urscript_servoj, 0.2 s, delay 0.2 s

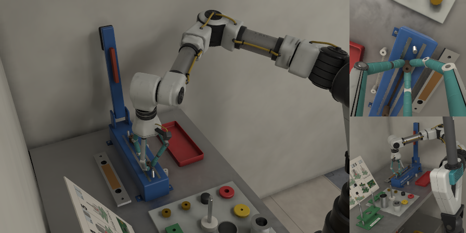R joints 113 54 -110 104 96 -85 55, 609 -315 91, 0 -8 -100, 99 -12 1, 11, tips 0 -13 198, 10 5 199, -11 6 199. Torso joints 269. Base. Camera 916 564 918, -34 -75 -57, -91 42 -1
servoj([1.9776, 0.9353, -1.9118, 1.8117, 1.6700, -1.4913, 0.9633])
rq_move(238)
set_thumb([0.000, -0.013, 0.198])
set_index([0.010, 0.005, 0.199])
set_middle([-0.011, 0.006, 0.199])
set_torso([0.269])
set_base([0.000, 0.000, 0.0000])

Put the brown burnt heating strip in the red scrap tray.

servoj([1.9965, 0.9345, -1.8994, 1.8124, 1.6829, -1.5206, 0.9649])
rq_move(255)
set_thumb([0.000, 0.000, 0.194])
set_index([-0.009, -0.005, 0.191])
set_middle([0.009, -0.006, 0.191])
set_base([0.000, 0.000, 0.0002])
